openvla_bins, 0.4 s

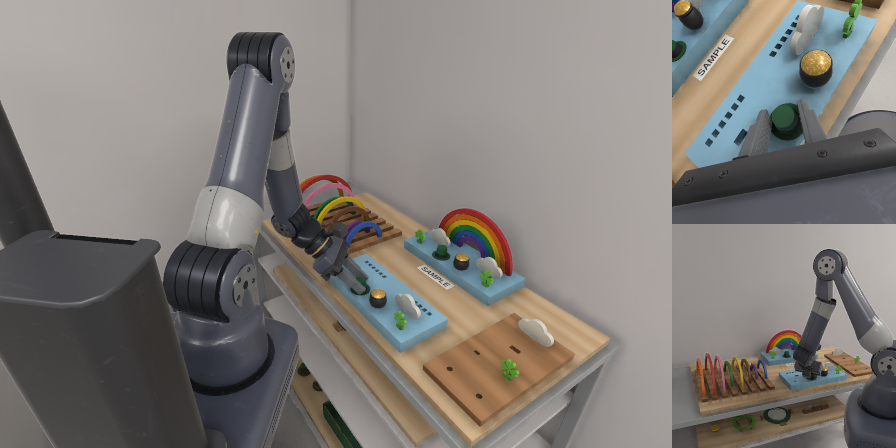R 59 137 927, 72 67 20, -22 48 -85, 35. Base. Camera 640, -1 -87 -49

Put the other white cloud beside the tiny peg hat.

128 124 126 128 128 128 88 128 128 128
